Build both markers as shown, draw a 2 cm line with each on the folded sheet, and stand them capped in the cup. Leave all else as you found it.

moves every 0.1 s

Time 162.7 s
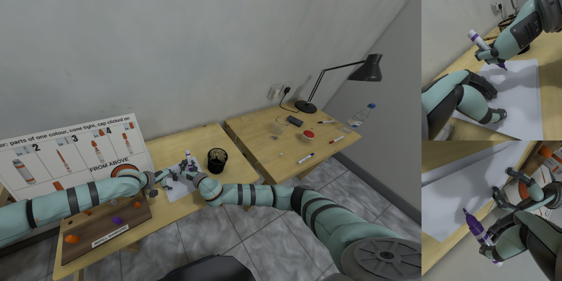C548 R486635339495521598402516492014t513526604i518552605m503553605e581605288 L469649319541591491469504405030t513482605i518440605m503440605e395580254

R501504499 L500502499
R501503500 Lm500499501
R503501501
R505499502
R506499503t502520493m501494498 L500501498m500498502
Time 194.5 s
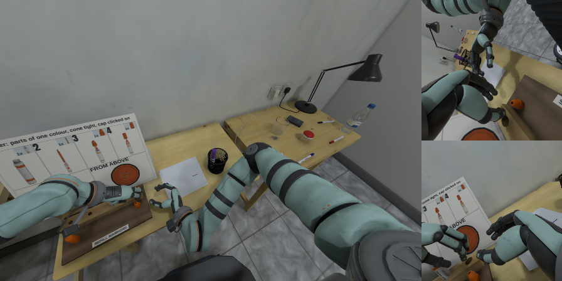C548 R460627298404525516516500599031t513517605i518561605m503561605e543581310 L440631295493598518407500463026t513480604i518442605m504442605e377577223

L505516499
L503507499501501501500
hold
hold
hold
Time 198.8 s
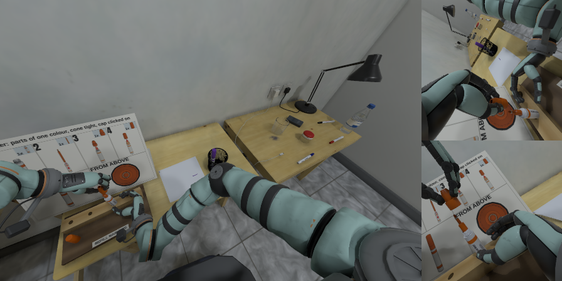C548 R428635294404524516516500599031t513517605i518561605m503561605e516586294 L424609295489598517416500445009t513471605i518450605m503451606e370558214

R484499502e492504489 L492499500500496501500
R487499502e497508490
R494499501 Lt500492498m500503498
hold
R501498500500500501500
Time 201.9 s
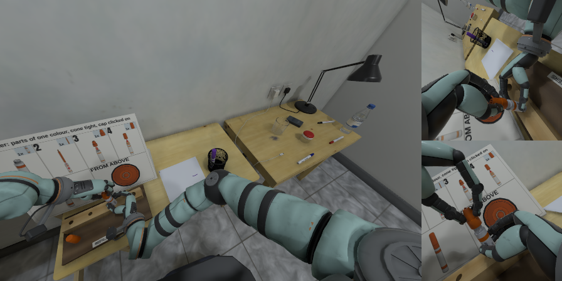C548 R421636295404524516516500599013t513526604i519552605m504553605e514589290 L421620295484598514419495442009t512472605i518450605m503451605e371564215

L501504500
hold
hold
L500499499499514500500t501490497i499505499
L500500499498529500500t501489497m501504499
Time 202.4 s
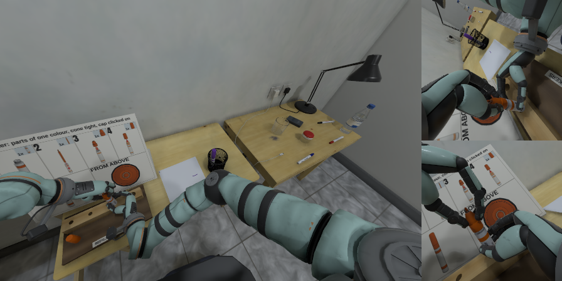C548 R421636295404524516516500599013t513527604i519553605m504553605e514589290 L421622295485598515414495449009t513472605i518450605m503451605e371564216

L500500499498539500500t501488496i499506498e505510517
L499500499498547500500
L499500500497550500500m500504499
L500500500497551500500
L500500500497551500500
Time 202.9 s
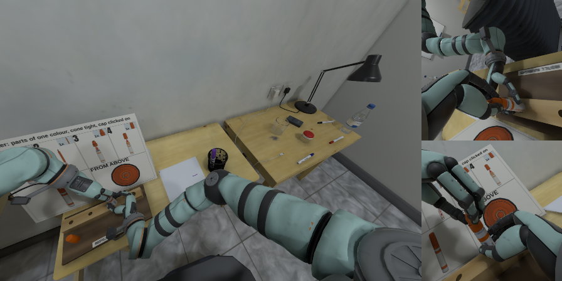C548 R421636295404524516516500599013t513526604i519552605m504553605e514589290 L421622295500598517406495532009t513472604i517450605m503452605e376568230

L500500500497551501500
L500499501497551501500
L500499501497551501500
L501500501497551501500
L501500501497550502500e520489532
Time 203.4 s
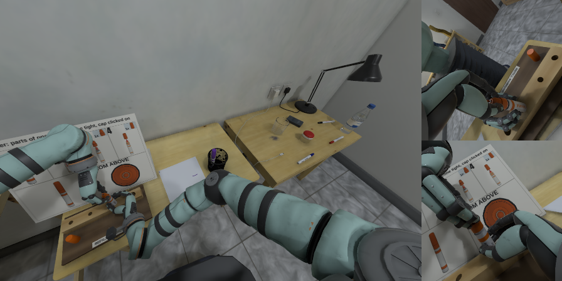C548 R421636295404524516516500599013t513526604i519552605m504553605e514589290 L420622295513599506474498596008t513471604i517450605m503452605e386566250

L501499501498543502500e516483527
L501499501498533501500t500492498i500505499m500503499e513482520
L501500500499519500500t500497500i500502500m500501500
L500500499500504500500t500501500i500499500m500499500e503493505
L500500498500492501500t500501500e500493502
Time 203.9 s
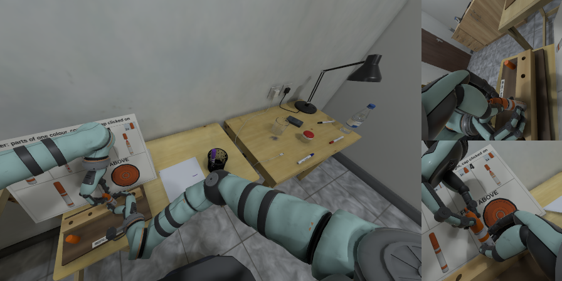C548 R421636295404524516516500599013t513526604i519552605m504553605e514589290 L420622295513599497522500598010t513473605i517449605m503452605e390559258

L501499499501481501500t500502499i500498499m500497500
L501499499502466500500t500502500i500497500m500497500
L501499498503453500500t500505500i500493500m500492500
L501498497503448500500t500508500i500490501m500492500
Rt503518494m500493498 L502498497503447499500t500506500i500494501
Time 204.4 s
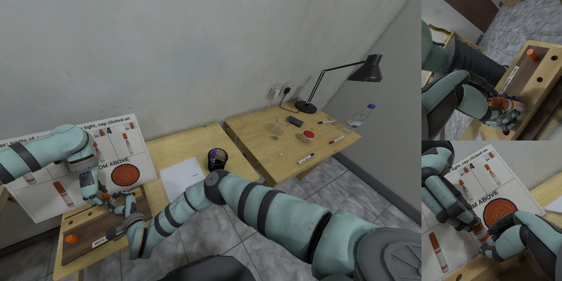C548 R421636295404524516516500599013t513526604i519552605m504553605e514589290 L420622295509599508455497589022t513478605i517442605m503444605e383559248

L502498498502447500500t500503500i500499500
L502499499501447501500
L503500500500446501500
L503500500500446500500
L502499500500446499500
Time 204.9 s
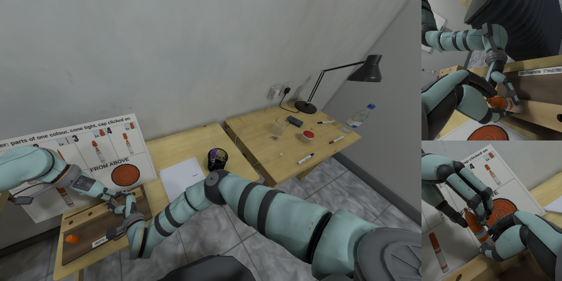C548 R421636295404524516516500599013t514526604i519552605m503553605e514589290 L421623295496599513402494518028t513481605i517441605m503441605e374557230

L502500500500447499500
L502500500500449499500
L502500499500451498500
L503499499501452497500e498504489
L502499500502452496500e500522489
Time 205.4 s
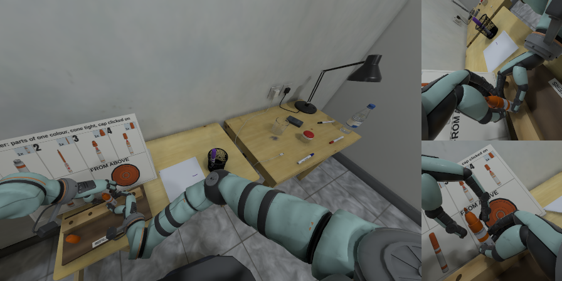C548 R421636295404524516516500599013t514526604i519552605m503553605e514589290 L421624295490599502437495422028t513481605i517441605m503441605e371553220

L501500501503450496500
L500499501503448497500
L501498501504447498500
L501498501504446500500t500498500i500499500m500501500
L501498501504452501500t500494500i500504500m500505500
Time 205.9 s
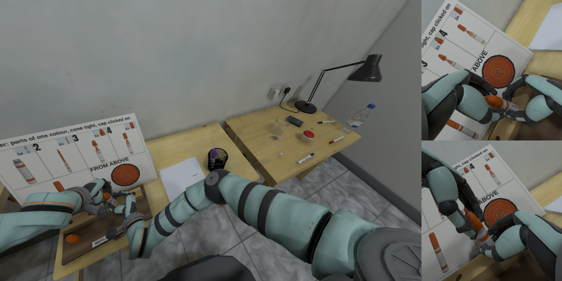C548 R421636295404524516516500599013t514526604i519552605m503553605e514588290 L421625295496600499531500405027t513481605i517441605m503441605e374570224

L501497500503461502500t500494500
L501497500502475501500t500494500m500505500
L501497500501490501500t500495500i500504500m500505500
Lt500500499i500504500m500505500
Lt500501500m500505500
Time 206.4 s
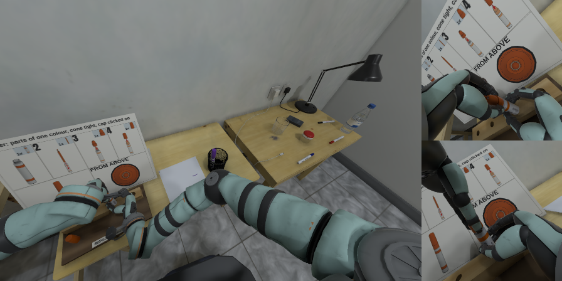C548 R421636295404524516516500599013t514526604i519552605m503553605e514588290 L421624295495600500565503424016t513475605i517446605m503448606e379577230

Lt500495499i500501500m500501500
L502498500500508501500t501489498i500502499m500500499
L502498499499521501500t501485496i500504498m501501498
L501498499498536500500i500506498m501503498
L501498499497548500500i500507498m501505498e482466473
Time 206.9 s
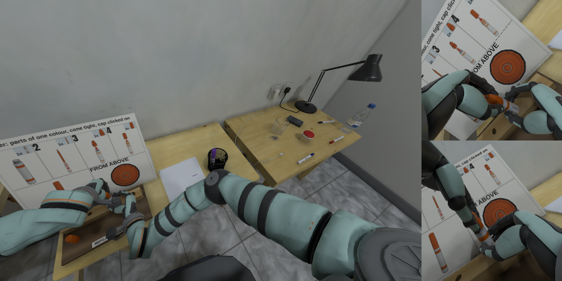C548 R421636295404524516516500599013t514526604i519552605m503553605e514588290 L421625295494600500546502411013t513473604i517446605m503448605e376572225

L501498499497554500500
L501498499497555499500
L501498500498553499500
L501498501498549499500
L500498501498547499500
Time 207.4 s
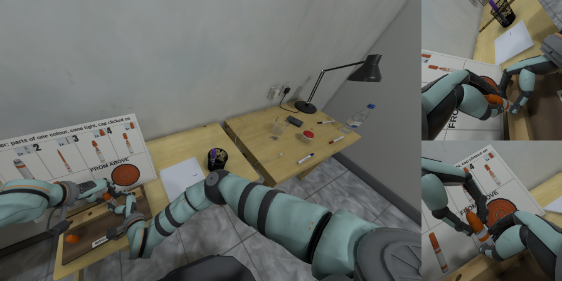C548 R421636295404524516516500599013t514527604i519552605m503553605e514589290 L421625295493600500443496418013t513473604i518446605m504449605e371556220

L500498501498549499500
L502497500497552499500
L503497500496555499500
L503498500496557499500
L503497500497557499500
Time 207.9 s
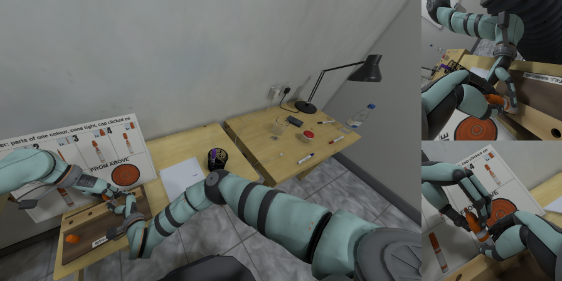C548 R421636295404524516516500599013t514526604i519552605m503553605e514589290 L421625295495600501400495505013t513473604i518446605m504449605e375560233

L502497499497556500500
L502498499496556500500
L502498499496557501500
L502498499497557501500
L502497499497555501500
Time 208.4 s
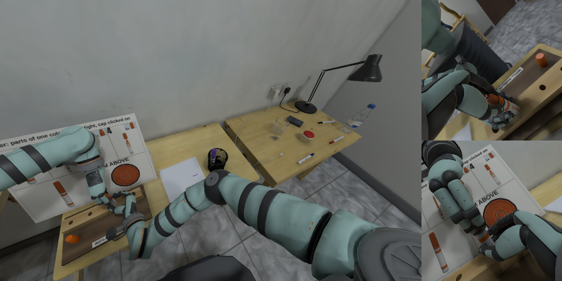C548 R421636295404524516516500599013t514526604i519552605m503553605e514589290 L421625295496600501457498590013t513473604i518446605m504449605e387562253

L502497500497546501500
L501498500498535501500t501492498i500505499m500503499
L501498499499519501500t500497500i500502500m500501500
L501498499500504501500t500501500i500499500m500499500
L501498499500492501500t500501500i500499500m500499500
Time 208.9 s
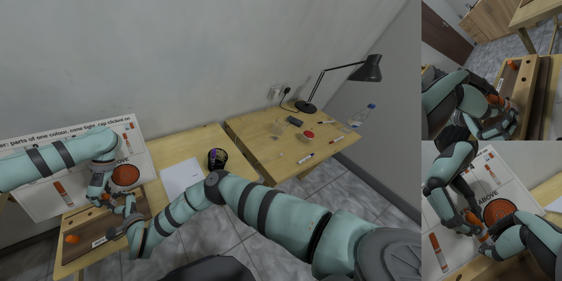C548 R421636295404524516516500599013t514526604i519552605m503553605e514589290 L421625295496600500507500600015t513474605i518445605m504448606e392561259

Rt501518494m500492497 L501498499501481500500t500502500i500498500m500498500
L501498499502467500500t500502500i500497500m500497500
L501498499502455500500t500504500i500496500m500496500
L501498499503450500500i500499500
L501498500503449500500m500497500
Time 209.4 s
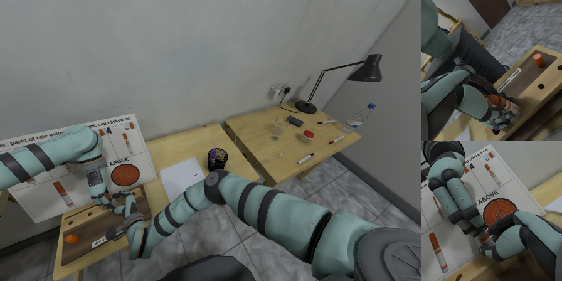C548 R421636295404524516516500599013t514526604i519552605m503553605e514589290 L421625295495600500444497583023t513478605i518442605m504444605e386562251

L501498500503449499500e480499470
L500498499503449499500
L501498499503448499500
L501498499503448500500i500499500
L500498499504449500500
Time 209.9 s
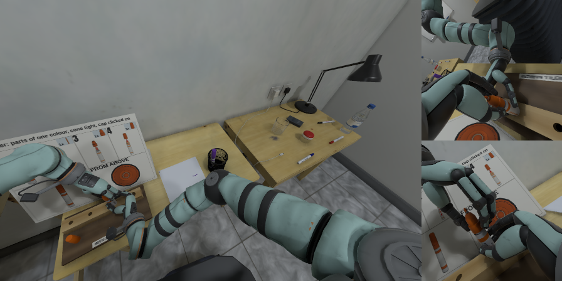C548 R421636295404524516516500599013t513526604i519552605m503553605e514589290 L421625295494600500400494498024t513479605i518442605m504442606e375560232

L501498500504450499500
L501499499503451499500
L501499499503453500500
L503498499503454500500
L503497499504454500500e499514488
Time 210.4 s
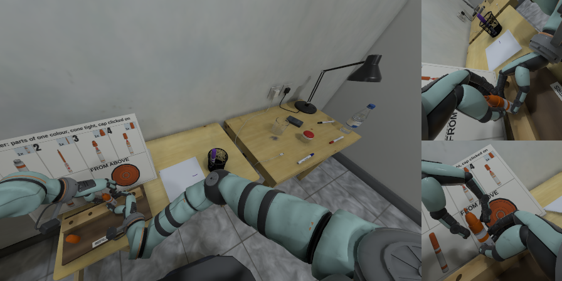C548 R421636295404524516516500599013t513526604i519552605m503553605e514589290 L421625295494600499441496419025t513479605i518442605m504442606e371555220

L502498499504452500500
L501498500504450500500
L501497501504449501500
L501497501504448501500t500498500i500501500m500501500
L501497501504453501500t500493500i500505500m500506500
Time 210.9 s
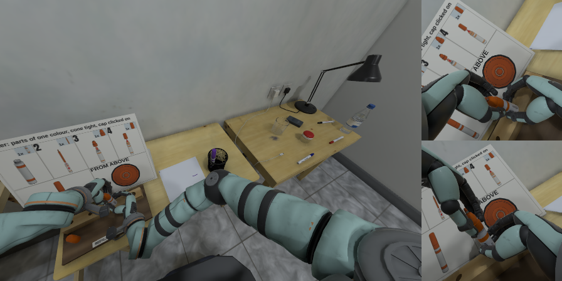C548 R421636295404524516516500599013t513526604i519552605m503553605e514589290 L421625295495600499522500403025t513479605i518442605m504442606e375571224

L501497500503462502500
L502497500502476502500t500498500i500505500m500506500
L502498500501490501500i500506500m500506500
Li500506500m500501499
Li500506500
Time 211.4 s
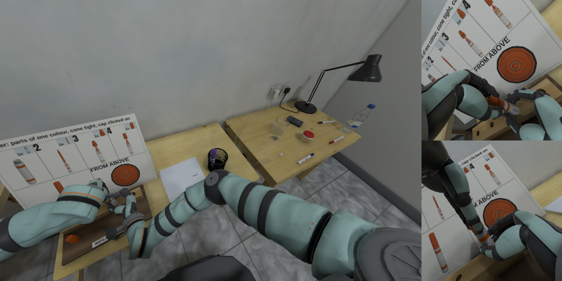C548 R421636295404524516516500599013t513526604i519552605m503553605e514589290 L421625295495600500565504424016t512477605i518448606m504449606e380579231

L501498499500500501500t501492498i500502499m500502499
L501498500499508501500t501487497i499504498m500504499
L502498500499522500500
L502498499498536500500t501490497
L501498498497548500500t501489497i500506498
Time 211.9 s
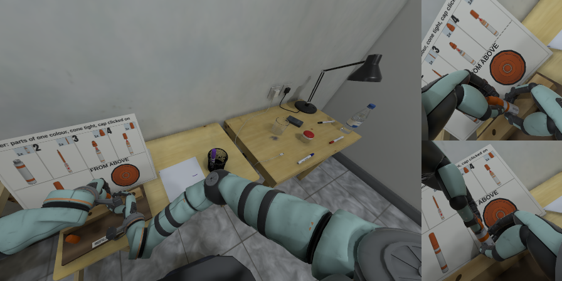C548 R421636295404524516516500599013t514526604i519552605m503553605e514589290 L421625296494600500539502408013t512475605i518449606m504450605e376574225

L501498498497555499500t501488497i500507498m500504499e484462476
L502499498497557499500t501487496i500508497m500505498
L502498499498554499500
L500498499498550499500
L500498500498548499500
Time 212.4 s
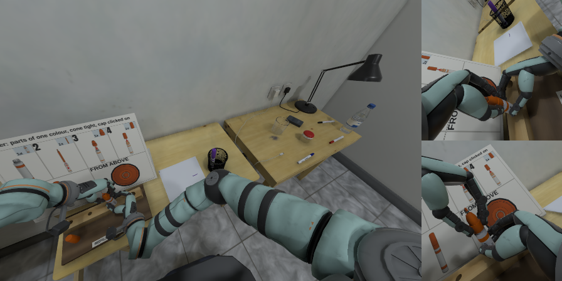C548 R421635295404524516516500599013t513526604i519552605m503553605e514588290 L421625295493600500449496414013t512475605i518449605m503450605e371556219

L500498500497549499500
L501498500497552499500
L502497499497555499500
L502497499496557499500
L502498499496557499500
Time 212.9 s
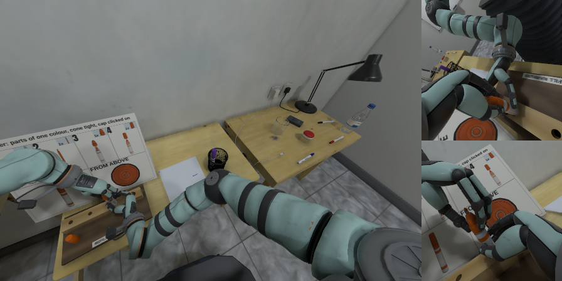C548 R421635295404524516516500599013t513526604i519552605m503553605e514588290 L421625295495600501400495506013t513475605i518449605m503450605e375560233

L502498499497557500500
L502497499497557501500
L501498499496556501500
L501498499496556501500e525495535
L501497499497555501500
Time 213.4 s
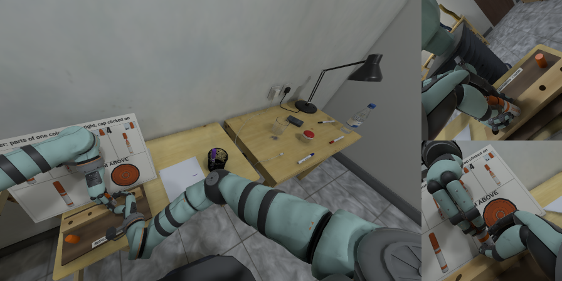C548 R421635295404524516516500599013t513526604i518552605m503553605e514588290 L421625294496600500458498591013t513475605i518449605m503450605e387562253

L501498499498546501500
L501498499498533501500t500491498i499505499m500504499
L501498500499517501500t500497500i500501500m500501500
L501498499500503501500t500501500i500499500m500499500
L501498499500491501500t500501500m500498500
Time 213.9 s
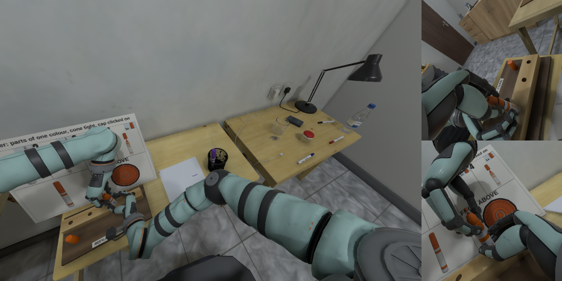C548 R421636295404524516516500599013t513526604i519552605m503553605e514589290 L421625294496600500507500600015t513476605i518448606m503449606e391561259

L501498499501480500500t500502499i500498499m500498499
L501498499502466500500t500502500i500498500m500497500
L501498499502455500500t500505500i500494500m500494500
L501498499503450500500t500503500i500495500
L502499499503449500500t500501500
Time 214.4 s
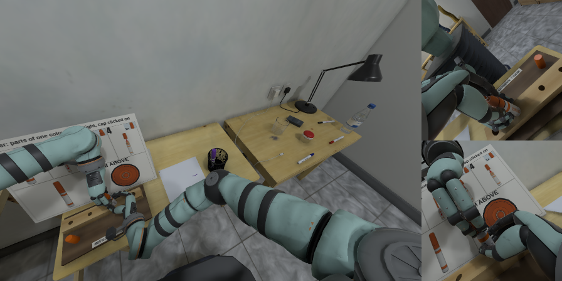C548 R421636295404524516516500599013t513526604i519552605m503553605e514588290 L421625294495600500442497581024t513480605i518443605m503444605e385561251

L502498499503449499500i499499500
L501498500503449499500
L501498500503449499500
L501498500503449500500
L501498500503449500500
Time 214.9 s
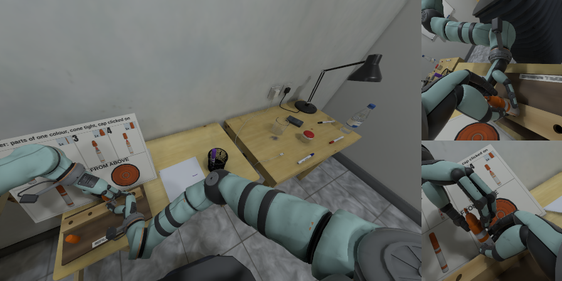C548 R421636295404524516516500599013t513526604i519552605m503553605e514588290 L421625295494600500400494497025t513480605i517442605m503442605e375561232

Ri498489496m501492496 L501499500504449499500e489485470
L501499499504450500500
L501498498503452500500
L503498499503453499500e497505485
L503498499504454499500e500522487
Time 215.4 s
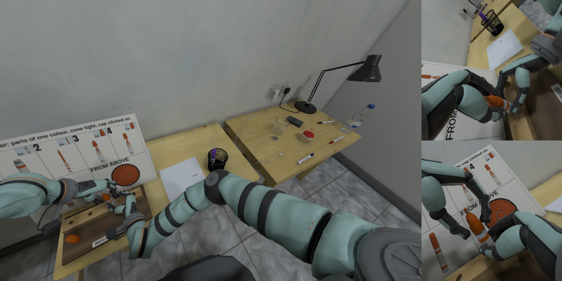C548 R421636295404524516516500599013t513526604i517552605m504552605e514589290 L421625295494600499444496417025t513480605i517442605m503442605e371555220

L501498500504452500500
L501497501504449501500
L501497501504448501500
L501497500504449501500t500497500i500502500m500502500
L501498500503456502500t500493500i500505500m500505500
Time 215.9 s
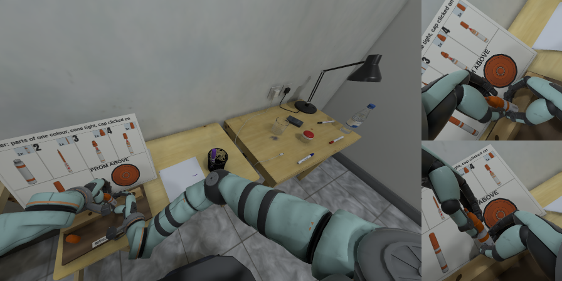C548 R421636295404524516516500599013t513526604i517552605m504552605e514589290 L421625295496600499535501406024t513479605i517442605m503442605e375572224

L502498500503464502500m500505500
L502498500502478502500t500496500i500505500m500506500
Lt501500500i500505500m500506500
Li500501500m500506500
L501498499t501495499i500502500m500501500
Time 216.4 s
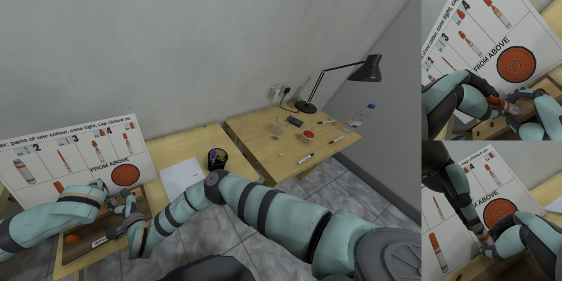C548 R421636295404524516516500599013t513526604i517552605m504552605e514588290 L421625295494600500565504424015t512476605i518448606m503450606e380579230

Lt501490498i500503499m501500499
L501498499499510500500t501487497i500506498m501501498
L501499500498524499500t501489497
L501499499498539499500t501489497m500504499
L501498499497550500500t501488497i499507498m500504499e482465474
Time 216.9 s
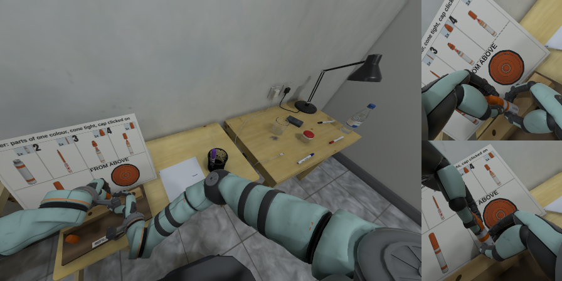C548 R421636295404524516516500599013t513526604i517552605m504552605e514588290 L421625295495600499535501406013t512474605i518448605m504449605e375573224

L502498499497556500500t501487496m500504498
L502499499497557499500
Rt500518493m500493497 L501499499497554498500
L500498500498550498500t502488496i500508497
L500498501498550499500
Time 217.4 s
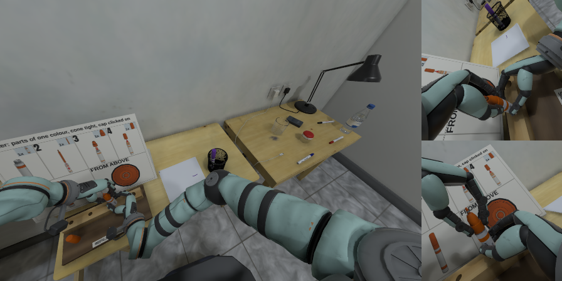C548 R421636295404524516516500599013t513526604i517552605m504553605e514589290 L421625295493600499446495416013t512474605i517448606m503449605e371557220

L501498500498553499500
L502498500497556499500
L503498500497557499500
L503498499496557499500
L502498499496556500500
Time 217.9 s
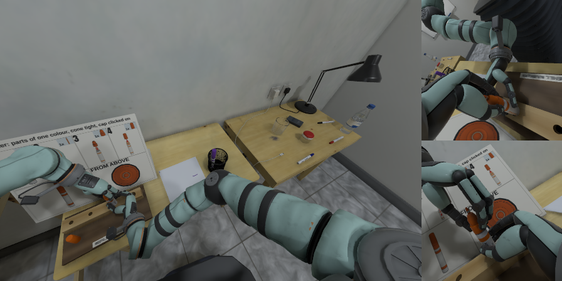C548 R421636295404524516516500599013t513526604i517552605m503553604e514589290 L421625295495600501401495515013t513474605i518448605m503450605e377562235

L502498499497556500500
L502498499497557501500
L501498499497557501500
L501498499496557501500
L501498499497551501500t500488497
